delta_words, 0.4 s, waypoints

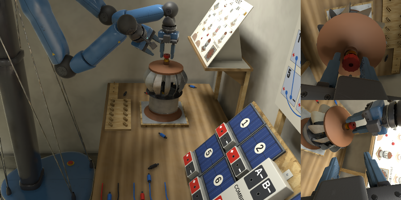R 33 445 1268, 48 59 65, 46 -80 39, 52. L 106 544 1432, 0 100 0, -96 0 27, 42. Base. Camera 893, 2 49 87, 100 -4 0

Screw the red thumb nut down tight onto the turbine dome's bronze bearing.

R right 0 L left 1 down 1 ccw 47 B500500500
